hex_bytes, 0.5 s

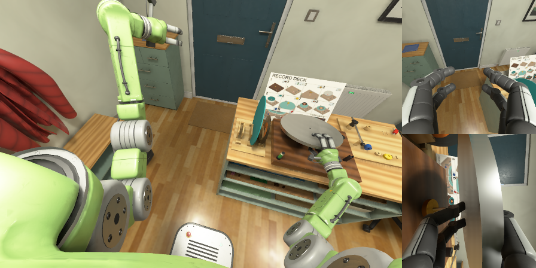R 570 628 430, 4 7 100, 4 -100 7, 8, tips 18 -11 143, 18 13 146, -18 13 146, -18 -11 144. L -115 262 667, 42 45 79, 88 0 -47, 52, tips 18 34 146, 18 -34 147, -18 -35 147, -18 35 147. Base. Head 15 54. Camera 811, 0 81 58, 100 0 0

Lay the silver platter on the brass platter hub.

76368575E75185E7B6FFF8008008008007FE7F380080080080080A80D8008007FD8047FE80795B800800800800800800800800800800800800800800800800800
